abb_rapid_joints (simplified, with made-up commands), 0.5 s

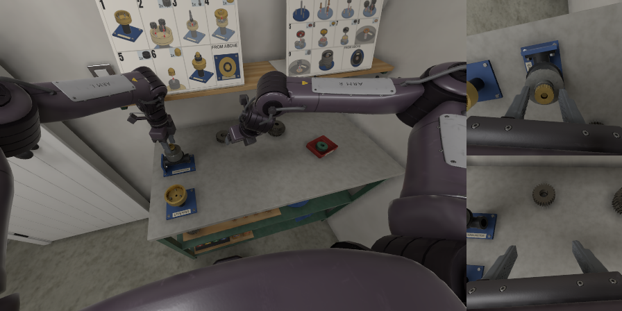R joints 106 44 -103 115 -67 -19 -31, 543 -129 1070, 52 9 -85, 18 -98 0, 88. L joints 108 12 -131 61 -66 33 36, 622 152 1009, 0 0 -100, 97 -23 0, 46. Torso joints 792. Base. Head -12 51. Camera 132 -16 1497, 61 -13 -78, -21 -98 0
T_ROB_R: MoveAbsJ [105.9,44.2,-103.4,115.3,-67.0,-18.8,-31.4], v10, fine, tool0;
T_ROB_R: g_MoveTo 88.0;
T_ROB_L: MoveAbsJ [108.0,11.7,-130.5,60.5,-65.6,32.7,36.2], v10, fine, tool0;
T_ROB_L: g_MoveTo 45.7;
Set_torso [791.7];
Set_base [0.0,0.0,0.0];
Set_head [-11.9,51.0];

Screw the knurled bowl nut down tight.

T_ROB_R: MoveAbsJ [105.9,44.2,-103.4,115.4,-67.1,-18.9,-31.2], v10, fine, tool0;
T_ROB_L: MoveAbsJ [113.5,16.9,-128.3,69.9,-66.9,29.1,36.5], v80, fine, tool0;
Set_base [0.0,0.1,0.0];
